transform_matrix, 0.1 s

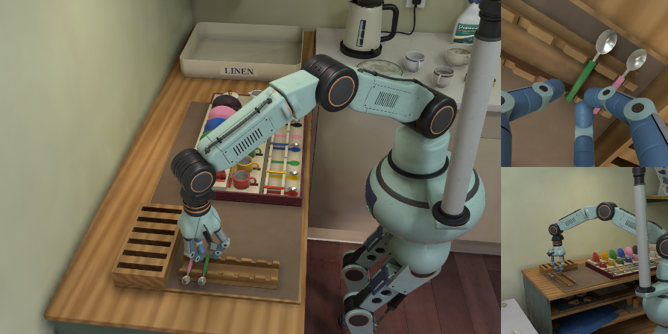R 519 394 67, 0 -1 -100, 100 1 0, 14, tips 0 -30 146, 8 4 147, -6 3 145. Base. Camera 315 1126 940, 9 -77 -63, -99 -12 0
matrix: -0.014 1.000 -0.003 0.519 1.000 0.014 -0.010 0.394 -0.010 -0.003 -1.000 0.067; gripper: 0.014; thumb: 0.000 -0.030 0.146; index: 0.008 0.004 0.147; middle: -0.006 0.003 0.145
base: 0.000 0.000 0.000

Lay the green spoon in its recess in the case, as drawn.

matrix: -0.003 1.000 0.003 0.520 1.000 0.003 -0.001 0.398 -0.001 0.003 -1.000 0.055; gripper: 0.012; index: 0.007 0.004 0.147; middle: -0.004 0.002 0.144
